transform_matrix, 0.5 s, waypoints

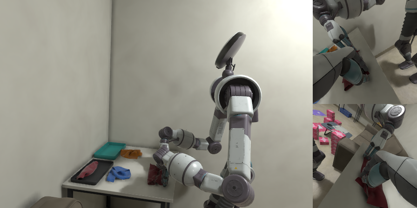R 408 -21 45, 0 1 -100, -1 100 1, 0, tips 21 54 151, 30 68 154, 6 64 152. L 383 140 21, 0 0 -100, -5 100 0, 13, tips 21 -41 154, 30 -75 154, 6 -75 154. Base. Camera 266 1400 704, 16 -98 -14, -98 -17 6
right matrix: -1.000 -0.010 0.000 0.408 -0.010 1.000 0.013 -0.021 0.000 0.013 -1.000 0.045; gripper: 0.000; thumb: 0.021 0.054 0.151; index: 0.030 0.068 0.154; middle: 0.006 0.064 0.152
left matrix: -0.999 -0.045 -0.001 0.383 -0.045 0.999 0.004 0.140 0.001 0.005 -1.000 0.021; gripper: 0.013; thumb: 0.021 -0.041 0.154; index: 0.030 -0.075 0.154; middle: 0.006 -0.075 0.154
base: 0.000 0.000 0.000

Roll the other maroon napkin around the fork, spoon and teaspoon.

right matrix: -1.000 -0.010 -0.001 0.409 -0.010 0.992 0.126 -0.021 -0.001 0.126 -0.992 0.044; thumb: 0.023 0.065 0.147; index: 0.029 0.057 0.150; middle: 0.006 0.063 0.152
left matrix: -0.999 -0.050 0.002 0.384 -0.050 0.999 -0.011 0.138 -0.002 -0.011 -1.000 0.031; gripper: 0.019; thumb: 0.021 -0.038 0.153; index: 0.030 -0.077 0.154; middle: 0.006 -0.077 0.154
